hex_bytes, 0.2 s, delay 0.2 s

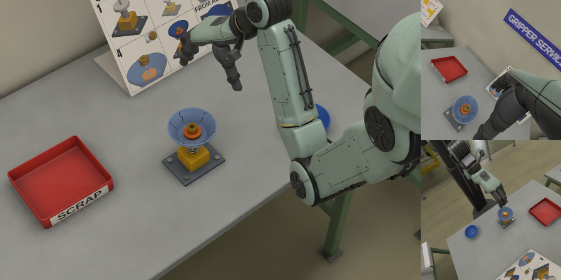R -7 1100 1072, 0 100 0, -81 0 59, 115, tips 19 -13 148, 27 125 149, 5 126 150, -16 126 145. Base. Camera 1442, -1 78 62, 100 1 0

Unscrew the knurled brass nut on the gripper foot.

8008008008008008000008008008008008008008008008008008008008F88007FF
